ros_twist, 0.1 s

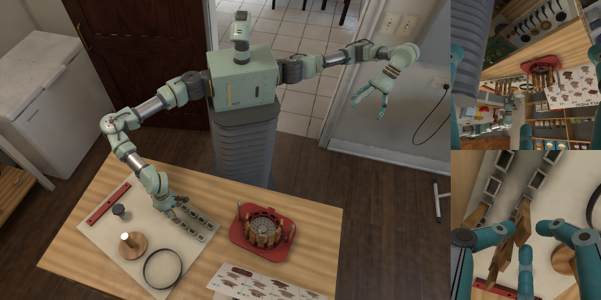R 452 -403 134, -1 0 -100, 69 -72 0, 28, tips 0 -22 146, 19 11 146, -19 10 146. L 257 466 363, 22 -54 -82, 65 71 -29, 142, tips 0 82 147, 71 -41 147, -71 -41 147. Base. Camera 1009 -220 1279, -58 7 -81, 18 98 -4

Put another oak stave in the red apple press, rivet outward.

right_twist: {linear: {x: 0.000, y: 0.000, z: 0.000}, angular: {x: 0.00, y: 0.00, z: 0.00}}
right_gripper: {position: 0.028}
right_thumb: {thumb_x: 0.000, thumb_y: 0.000, thumb_z: 0.000}
right_index: {index_x: 0.000, index_y: 0.000, index_z: 0.000}
right_middle: {middle_x: 0.000, middle_y: 0.000, middle_z: 0.000}
left_twist: {linear: {x: 0.003, y: -0.002, z: 0.000}, angular: {x: 0.00, y: 0.00, z: 0.00}}
left_gripper: {position: 0.142}
left_thumb: {thumb_x: 0.000, thumb_y: 0.000, thumb_z: 0.000}
left_index: {index_x: 0.000, index_y: 0.000, index_z: 0.000}
left_middle: {middle_x: 0.000, middle_y: 0.000, middle_z: 0.000}
cmd_vel: {linear: {x: 0.000, y: 0.000}, angular: {z: 0.00}}
